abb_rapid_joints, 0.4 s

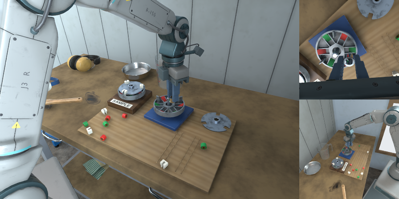R joints -15 24 -8 98 3 58 20, 561 77 980, 0 0 -100, -25 -97 1, 22. Torso joints 474. Camera 157 -335 1371, 49 66 -57, 78 -63 -6
MoveAbsJ [-14.7,24.4,-7.8,97.7,3.5,58.4,20.0], vmax, fine, tool0;
g_MoveTo 22.4;
Set_torso [474.3];

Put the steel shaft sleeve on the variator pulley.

MoveAbsJ [-17.2,26.9,-7.0,93.0,3.6,60.3,23.4], vmax, fine, tool0;
g_MoveTo 19.0;
